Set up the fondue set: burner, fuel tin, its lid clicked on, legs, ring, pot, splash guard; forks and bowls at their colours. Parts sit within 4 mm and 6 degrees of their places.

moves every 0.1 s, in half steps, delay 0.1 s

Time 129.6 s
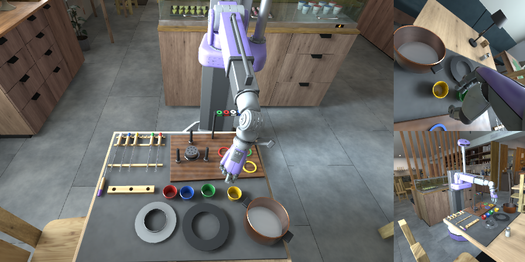C547 R536680357501598521457519412037t515519622i523571623m506571623r491532578l482532570e541621396

R441524456509462495500t500502500i500500499m501500500r500499500l500500501
R441526456509462495500t500501500i500500499m501500500r499500500
R441526456507462495500t500498501i500503501m500503501r500501500
R443528458507462495500
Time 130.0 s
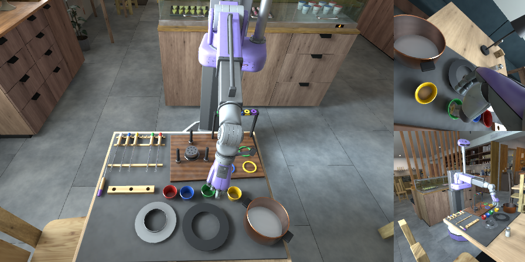C547 R524686347499596528484527405031t515524622i523570622m507570623r491531578l481532571e525625384

R443530460507462495500i500501500
R450530465507466495500r500499500
R459526470507470495500
R470522478505478495500
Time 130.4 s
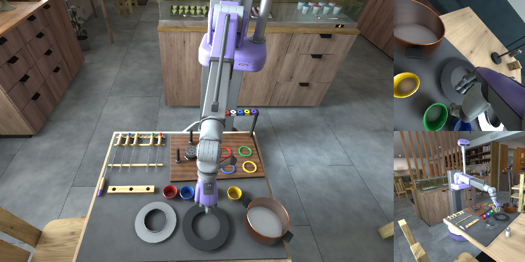C547 R513692339495594532509533406032t515524622i523571623m506571623r491532578l481532571e512631372

R480518487504484497500
R489512496502490500500r500500499
R496506501500494500500
hold
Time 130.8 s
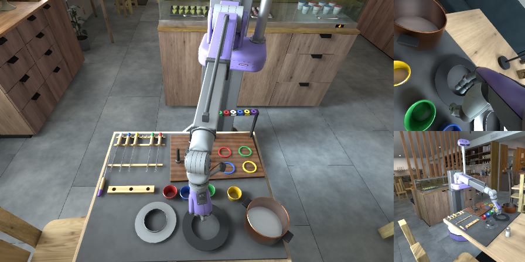C547 R509696336493594534520535408032t515524622i524571623m506571623r491531578l481532571e508634368

R500500502
hold
hold
hold
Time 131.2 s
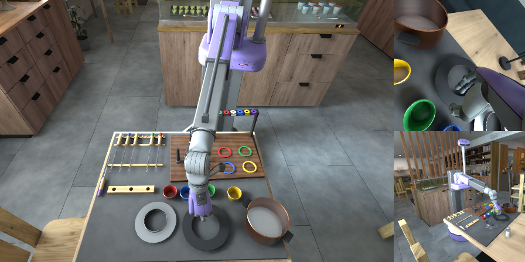C547 R509696336492594534520535408032t515524622i524571623m506571623r491531578l481532571e509634368

R500506502
R500514502502500500500
R500522502
R498522502
R498518502
